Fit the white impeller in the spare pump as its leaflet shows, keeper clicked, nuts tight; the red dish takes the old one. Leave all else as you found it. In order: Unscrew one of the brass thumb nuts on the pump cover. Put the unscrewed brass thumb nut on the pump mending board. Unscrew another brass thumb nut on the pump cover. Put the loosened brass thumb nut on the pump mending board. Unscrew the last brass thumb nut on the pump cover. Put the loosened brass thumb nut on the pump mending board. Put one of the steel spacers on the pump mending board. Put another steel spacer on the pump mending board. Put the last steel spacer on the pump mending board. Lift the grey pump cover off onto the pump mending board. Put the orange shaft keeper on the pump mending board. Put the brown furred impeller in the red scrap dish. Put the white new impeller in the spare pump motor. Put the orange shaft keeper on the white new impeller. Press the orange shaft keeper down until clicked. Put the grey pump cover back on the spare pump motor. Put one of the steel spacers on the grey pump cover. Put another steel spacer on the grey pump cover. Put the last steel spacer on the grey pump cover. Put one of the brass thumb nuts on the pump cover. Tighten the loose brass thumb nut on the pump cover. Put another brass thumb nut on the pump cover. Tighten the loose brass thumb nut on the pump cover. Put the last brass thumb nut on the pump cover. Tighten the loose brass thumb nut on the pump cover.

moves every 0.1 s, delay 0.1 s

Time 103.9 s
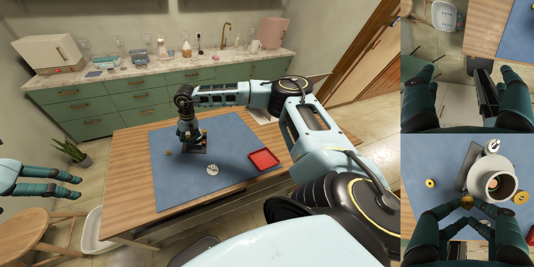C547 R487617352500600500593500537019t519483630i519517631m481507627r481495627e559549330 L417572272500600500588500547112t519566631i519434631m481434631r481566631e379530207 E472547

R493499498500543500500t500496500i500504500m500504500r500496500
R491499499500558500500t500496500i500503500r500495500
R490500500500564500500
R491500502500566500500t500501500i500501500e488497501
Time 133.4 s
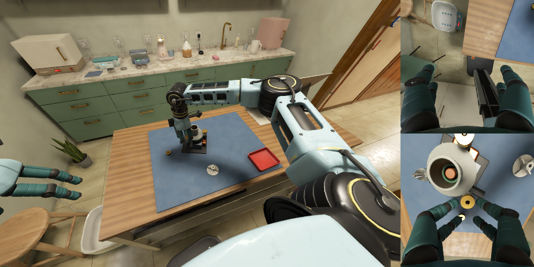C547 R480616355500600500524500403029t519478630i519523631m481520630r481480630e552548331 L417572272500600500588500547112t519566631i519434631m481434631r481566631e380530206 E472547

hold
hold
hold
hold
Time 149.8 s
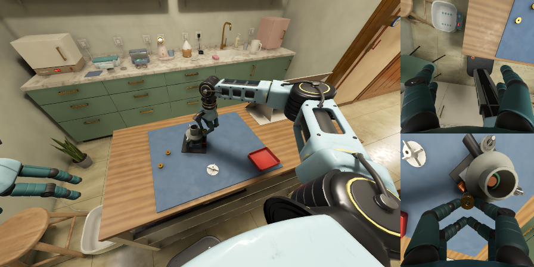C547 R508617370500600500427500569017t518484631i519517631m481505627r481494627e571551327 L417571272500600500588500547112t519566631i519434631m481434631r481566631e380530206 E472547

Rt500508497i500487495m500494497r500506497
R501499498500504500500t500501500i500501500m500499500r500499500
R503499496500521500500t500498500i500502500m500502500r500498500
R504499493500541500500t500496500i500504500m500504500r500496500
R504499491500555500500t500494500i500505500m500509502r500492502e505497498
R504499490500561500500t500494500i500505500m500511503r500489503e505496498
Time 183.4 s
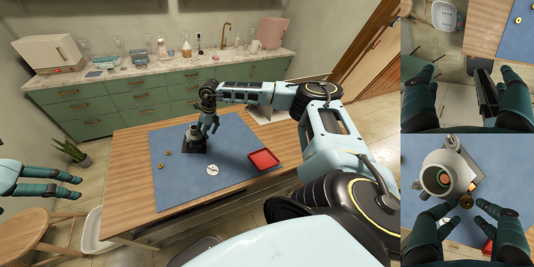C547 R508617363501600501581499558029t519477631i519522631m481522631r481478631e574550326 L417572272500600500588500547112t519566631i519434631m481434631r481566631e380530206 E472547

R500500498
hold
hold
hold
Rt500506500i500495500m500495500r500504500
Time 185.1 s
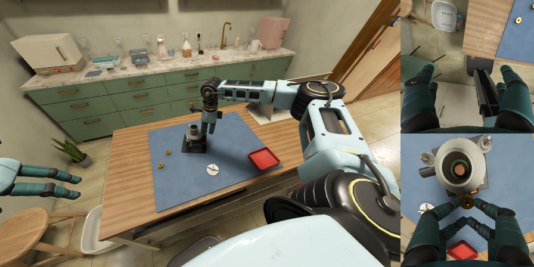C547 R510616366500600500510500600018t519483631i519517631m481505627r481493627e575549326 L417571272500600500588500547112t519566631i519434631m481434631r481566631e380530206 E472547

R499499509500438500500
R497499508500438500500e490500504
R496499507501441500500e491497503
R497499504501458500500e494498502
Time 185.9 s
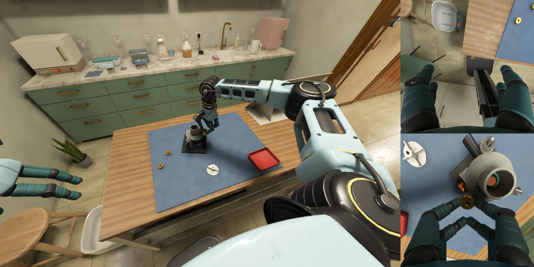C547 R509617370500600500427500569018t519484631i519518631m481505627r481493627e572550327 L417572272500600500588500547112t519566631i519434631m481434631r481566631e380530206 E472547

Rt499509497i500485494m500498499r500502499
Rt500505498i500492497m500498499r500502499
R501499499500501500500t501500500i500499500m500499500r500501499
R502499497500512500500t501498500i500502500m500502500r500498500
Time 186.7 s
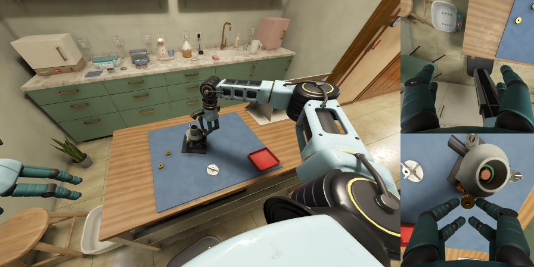C547 R510617368500600500465500594030t519478631i519523631m481513628r481486628e574550326 L417572272500600500588500547112t519566631i519434631m481434631r481566631e380530206 E472547

R501499489500562500500m500508503e502496499
R499499489500563500500m500505502r500495501
R497499489500563501500m500503501r500497501
R496499490500563501500
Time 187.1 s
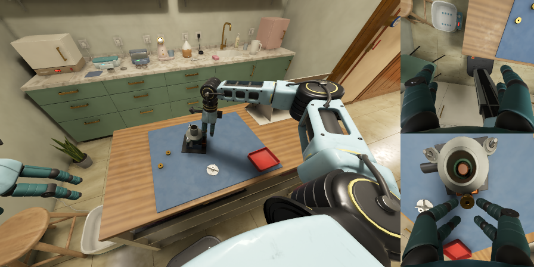C547 R510617365500600500536499593030t518477631i519523631m481521631r481479631e575549326 L417572272500600500588500547112t519566631i519434631m481434631r481566631e380530206 E472547

R495499491500563500500
R495499493500552500500m500501500
R497500495500532500500
R498500497500514500500
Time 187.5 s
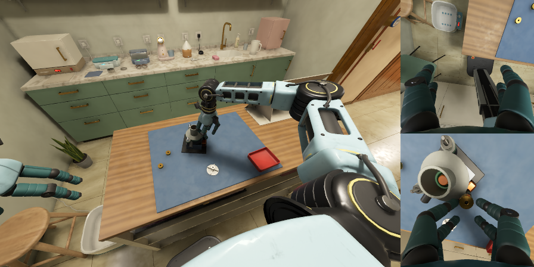C547 R508617363501600501583499556030t518477631i519523631m481522631r481478631e574550326 L417572272500600500588500547112t519566631i519434631m481434631r481566631e380530206 E472547

hold
hold
hold
Rt500505500i500495500m500496500r500505500
R501499499500499500500
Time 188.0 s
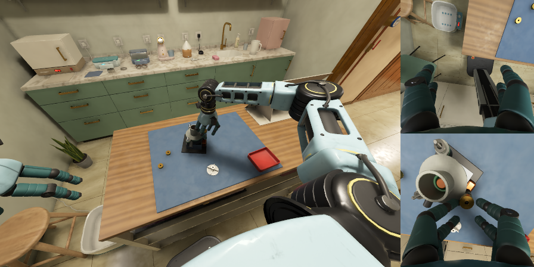C547 R508617362501600500585499553028t518478631i519522631m481522631r481478631e574550326 L417572272500600500588500547112t519566631i519434631m481434631r481566631e380530206 E472547

R501499499500498500500t500505500i500494500m500496500r500505500
Rt501500500i500494500m500496500r500505500
R501499500500498500500t500499500i500499500m500496500
R501500500500495500500t500504499i500494498m500496499r500505499
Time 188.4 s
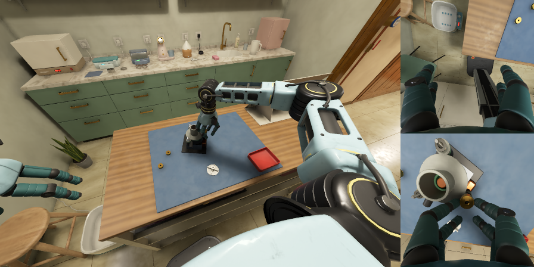C547 R508617362501600500584499554023t519480631i519518632m481517631r481484631e574550326 L417572272500600500588500547112t519566631i519434631m481434631r481566631e380530206 E472547

R503500502500478500500t500510497i500488495m500490496r500511496
R505500504500460500500t500515495i500481492m500484493r500517492
R506499506500446500500i500480491e500500500
R505499508500440500500t500515495i500479492m500489496r500510495e499497500
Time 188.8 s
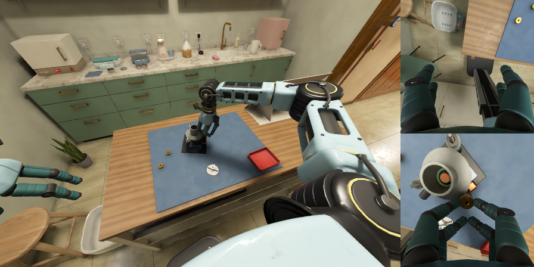C547 R509617364501600500559500581019t519482631i519517631m481507627r481495627e575550326 L417572272500600500588500547112t519566631i519434631m481434631r481566631e380530206 E472547

R504499509500438501500t500514495i500479491
R502499509500438500500
R500499509500438500500m500492496
R498499508501438500500
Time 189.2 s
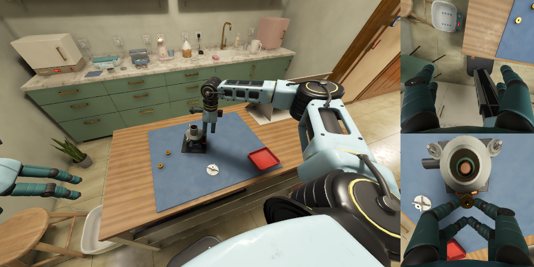C547 R510616367500600500492500600018t519483631i519517631m481506628r481495627e574550326 L417572272500600500588500547112t519566631i519434631m481434631r481566631e379530206 E472547

R496499508501438500500
R495499506501441500500
R496499504500458500500
R498499501500477500500
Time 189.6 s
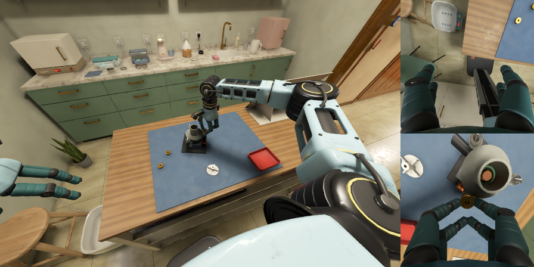C547 R509616370500600500433500574018t519483631i519518631m481506627r481495627e572550327 L417572272500600500588500547112t519566631i519434631m481434631r481566631e380530206 E472547

hold
R500499498
hold
hold
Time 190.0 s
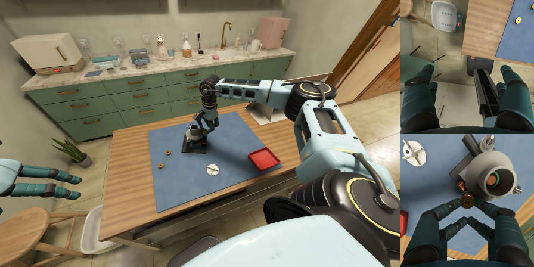C547 R509616370500600500427500569018t519483631i519518631m481506627r481495627e572550327 L417572272500600500588500547112t519566631i519434631m481434631r481566631e380530206 E472547

R500499497t500507498i500489496m500496498r500504498
R501499497500504500500t500501500i500501500m500499500r500499500
R502499495500521500500t500498500i500502500m500502500r500498500
R504499493500541500500t500496500i500503500m500504500r500496500e504495498
R504499490500555500500t500494499i500504499m500510501r500491501
R504499490500561500500t500494500m500511503r500489503
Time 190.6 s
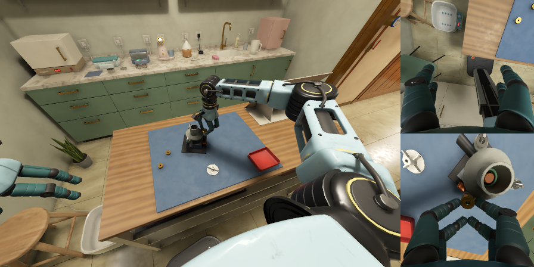C547 R509616369500600500449499586025t518480631i519521631m481509628r481492628e573549326 L417572272500600500588500547112t519566631i519434631m481434631r481566631e380530206 E472547

R503500489500563500500t500498500i500501500m500511503r500489503
R501500489500563500500r500492502
R499499489500563500500m500505501r500495501
R497499489500563501500r500497501
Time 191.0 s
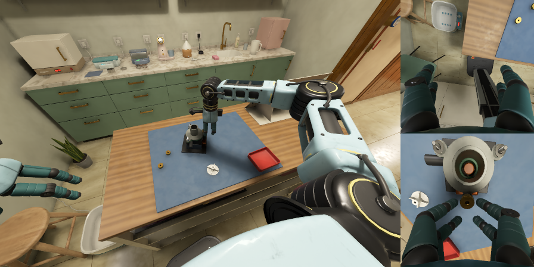C547 R510616366500600501518499598030t518477631i519523631m481520631r481480630e575550326 L417572272500600500588500547112t519566631i519434631m481434631r481566631e380530206 E472547

R495499490500563501500
R494500492500559501500e495497502
R495500494499543500500r500499500
hold
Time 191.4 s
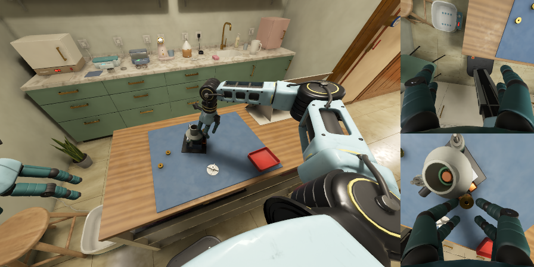C547 R508617363500600501578500563029t518477631i519523631m481522631r481478631e574549326 L417572272500600500588500547112t519566631i519434631m481434631r481566631e380530206 E472547

hold
hold
R501499499
hold
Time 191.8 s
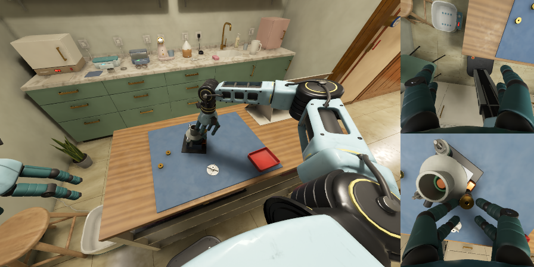C547 R508617362500600500585500553029t518477631i519523631m481522631r481478631e574549326 L417572272500600500588500547112t519566631i519434631m481434631r481566631e380530206 E472547

Rt500504500i500495500m500496500r500505500
R501499499500499500500
Rt500504500i500495500m500496500
R501500499500498500500t500499500i500495500m500496500r500505500
R501500499501498500500t500499500m500496500
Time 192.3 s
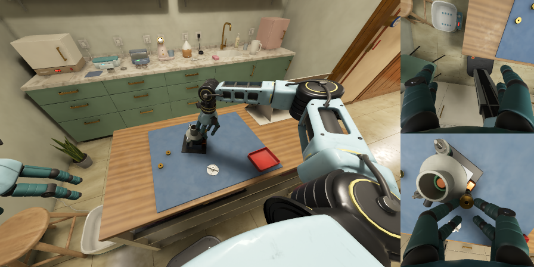C547 R508616362500600500585500553022t518480631i519518631m481518631r481483631e574549326 L417572272500600500588500547112t519566631i519434631m481434631r481566631e380530206 E472547

R501500499501498500500t500505498i500493497m500494498r500506498
R502499500500487500500t500511497i500486494m500488495r500512495
R504499503500469500500t500512496i500483493m500487494r500514494
R505499505500452500500t500512496i500483493m500489495r500512495
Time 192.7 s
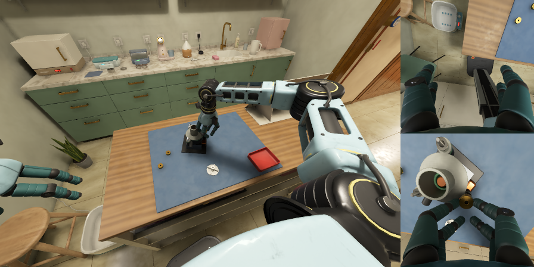C547 R508617363500600500576500565019t518481630i519516631m481508627r481493628e575549326 L417572272500600500588500547112t519566631i519434631m481434631r481566631e380530206 E472547

R505499507500442500500t500512496i500481492m500492497r500508496
R504499508500439500500t500513496i500480492m500492497r500508497
R503499509500438500500
R501499509501438500500
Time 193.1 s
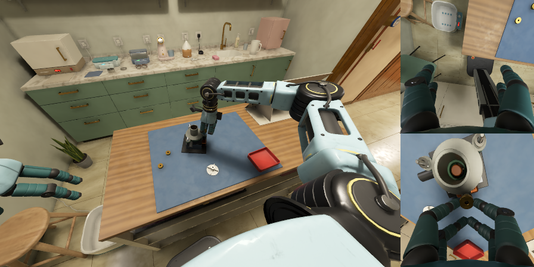C547 R510617366500600500519500598018t518482630i519516631m481506627r481494627e574550326 L417572272500600500588500547112t519566631i519434631m481434631r481566631e379530206 E472547

R499499508501438500500e494498502
R498499508501438500500
R496499507500438500500
R496499505500448500500
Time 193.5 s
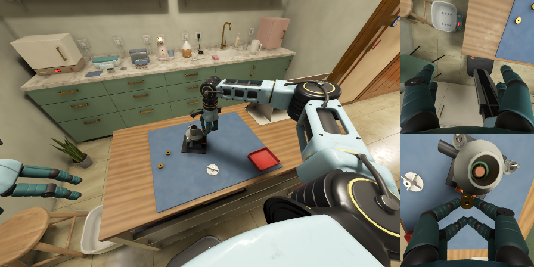C547 R509616369500600500450499586018t518483630i519517631m481506627r481494628e573550326 L417572272500600500588500547112t519566631i519434631m481434631r481566631e380530206 E472547

R497499502500467500500
R499499500
hold
hold
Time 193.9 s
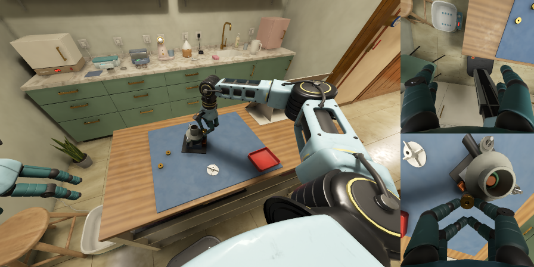C547 R509616370500600500427500569018t518483630i519517631m481506627r481494628e572550327 L417572272500600500588500547112t519566631i519434631m481434631r481566631e380530206 E472547

hold
R501499498500501500500t500508497i500484494m500494497r500506497
R501499497500505500500t500503499i500495498m500498499r500502499
R503499495500522500500t500499500i500501500m500501500r500499500
R505499493500541500500t500497500i500503500m500503500r500497500
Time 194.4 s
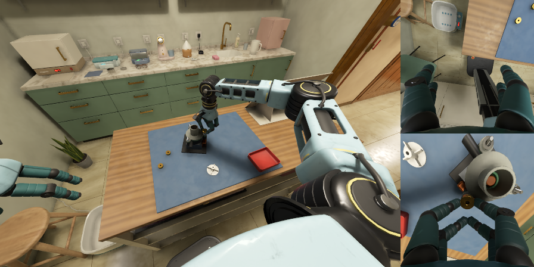C547 R509616370500600500432499573020t518482630i519518632m481507627r481494628e572550327 L417572272500600500588500547112t519566631i519434631m481434631r481566631e380530206 E472547

R505499491500555500500t500495500i500504500m500505500r500495500
R504500490500560500500e505498498
R502500489500562500500t500499500i500503499e504496498
R500500489500563500500m500506501r500493501
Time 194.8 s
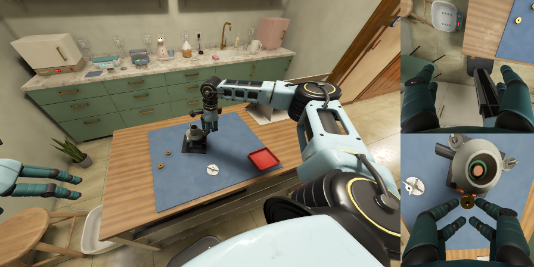C547 R510617367500600501491499600028t518478630i519522631m481511627r481489628e574550326 L417572272500600500588500547112t519566631i519434631m481434631r481566631e380530206 E472547

R499500489499563500500t500500501m500508502r500491502
R497499490500563500500i500499500m500508503r500491503
R495499490500563501500i500499500m500507502r500493502
R494499491500559501500m500505502
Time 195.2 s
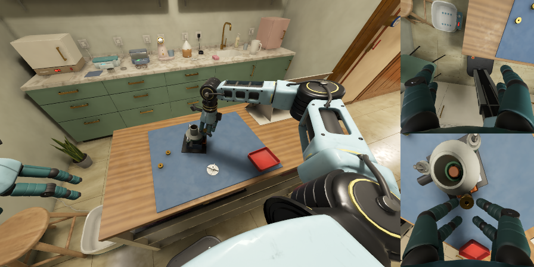C547 R509616364501600500560499580029t518478631i519523631m481519630r481481630e575549326 L417572272500600500588500547112t519566631i519434631m481434631r481566631e380530206 E472547

R496499494500543501500r500497501
hold
hold
hold
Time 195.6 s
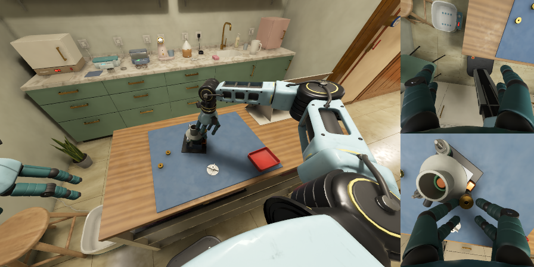C547 R508616363500600500585500553029t518478631i519522631m481522631r481478631e575550326 L417572272500600500588500547112t519566631i519434631m481434631r481566631e380530206 E472547

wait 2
Rt500506500i500496500m500495500r500505500
R500499499500499500500
R500499499500498500500t500506500i500496500r500505500
Rt500500499i500496500m500495500r500505500
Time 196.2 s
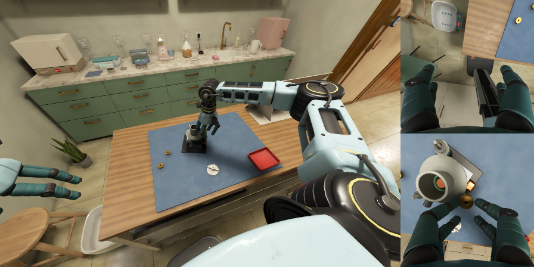C547 R508616362500600500585500553022t518481632i519520631m481519631r481481631e575550326 L417572272500600500588500547112t519566631i519434631m481434631r481566631e380530206 E472547

R501500500500498500500i500496500
R502500500500495500500t500505498i500496499m500496499r500504499
R504500501500478500500t500512497i500490496m500490496r500510496
R505499503500460500500t500516495i500483493m500484493r500516492e500498500
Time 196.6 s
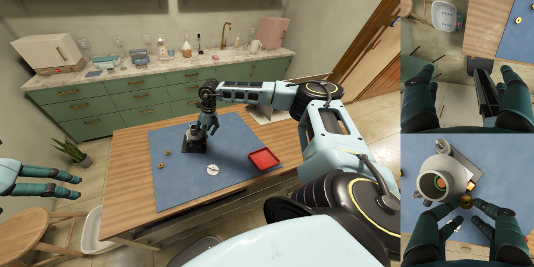C547 R508616363500600500582500557020t518481631i519517631m481514631r481486631e575550326 L417572272500600500588500547112t519566631i519434631m481434631r481566631e380530206 E472547

R506499506500446500500t500515494i500482492m500485493r500515492e500498500
R506499508500440500500t500515495i500481492r500511495e499497500
R505499509501438500500t500514495r500508496
R503499509501438500500
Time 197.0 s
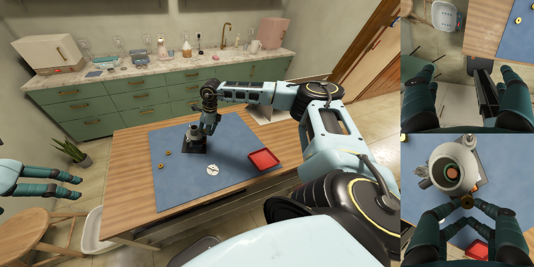C547 R510617365500600500536500593017t518484631i519517631m481506627r481494627e575549326 L417572272500600500588500547112t519566631i519434631m481434631r481566631e380530206 E472547

R501499510501438500500
R499499509500438500500
R497499509500438500500
R496499507501441500500
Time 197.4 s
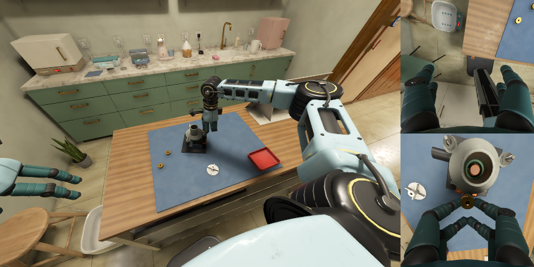C547 R510616368500600500465500594017t519484631i519518631m481506627r481494627e573550326 L417572272500600500588500547112t519566631i519434631m481434631r481566631e380530206 E472547

R497499504501458500500
R498499502501477500500
hold
hold
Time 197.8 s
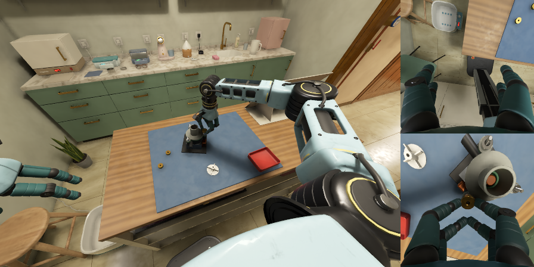C547 R509616370500600500428500569017t519484631i519518631m481506627r481494627e572550327 L417572272500600500588500547112t519566631i519434631m481434631r481566631e380530206 E472547

hold
hold
R501499499500501500500t500507497i500490496m500496498r500504498
R501499498500505500500t500501500i500501500m500499500r500499500
R502499496500521500500t500498500i500502500m500502500r500498500e500496500
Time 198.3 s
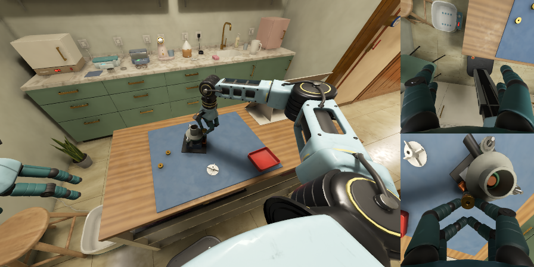C547 R509616370500600500428500570019t519484631i519519631m481506627r481494627e572550327 L417572272500600500588500547112t519566631i519434631m481434631r481566631e380530206 E472547

R504499493500540500500t500496500i500504500m500504500r500496500
R504499491500555500500t500494500i500505500m500510501r500491501
R504500489500561500500t500494500i500505500m500511503r500489503
R503500489500563500500t500496500i500501500m500511503r500489503
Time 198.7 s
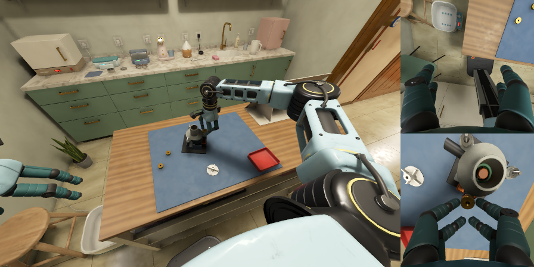C547 R510617368500600501473500596030t519478631i519524631m481514628r481486628e574550326 L417572272500600500588500547112t519566631i519434631m481434631r481566631e380530206 E472547

R501500489500563500500t500499500i500499500
R499499489500563501500m500505502r500495502
R497499490500563501500m500503501r500497501e499496500
R495499491500563501500
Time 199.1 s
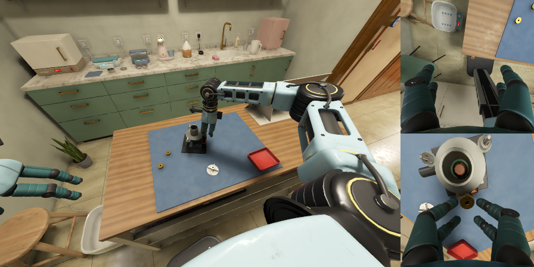C547 R510617364500600501544499590030t519477631i519523631m481521631r481479631e575550326 L417572272500600500588500547112t519566631i519434631m481434631r481566631e380530206 E472547

R494499492499559500500
R495499494499542500500m500501500r500499500
R498500496500523500500
hold
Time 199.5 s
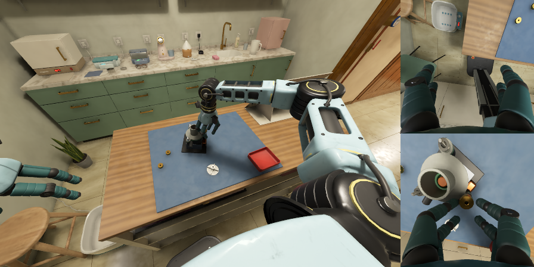C547 R508616363500600500584500554030t519477631i519523631m481522631r481478631e574549326 L417571272500600500588500547112t519566631i519434631m481434631r481566631e380530206 E472547

hold
hold
hold
R500499499500499500500t500505500i500495500m500495500r500505500
hold
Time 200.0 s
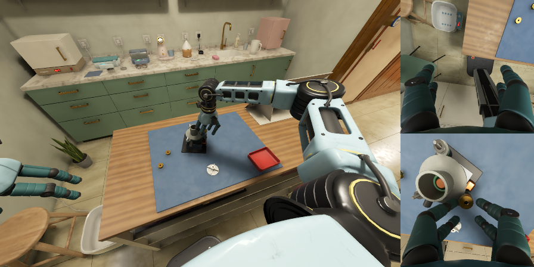C547 R508616363500600500585500553028t519478631i519522631m481522631r481478631e574549326 L417571272500600500588500547112t519566631i519434631m481434631r481566631e380530206 E472547

R500499499500498500500t500505500i500495500m500495500
R501499499500498500500t500501500i500495500m500495500r500505500
R501500499500498500500t500503499i500497499m500497499r500502499
R502500500500495500500t500507498i500491497m500492497r500508497
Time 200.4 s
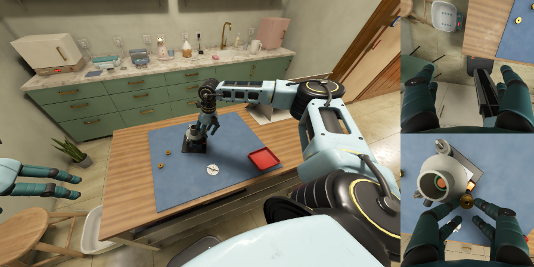C547 R508616363500600500584500554022t519481631i519518631m481516631r481484631e574549326 L417571272500600500588500547112t519566631i519434631m481434631r481566631e380530206 E472547

R503500501500478500500t500511496i500485494m500487494r500513495
R505499504500460500500t500512495i500483493m500486494r500514494
R506499506500446500500t500512495i500483493m500489495r500511495
R506499508500440500500i500482493m500493497r500507497
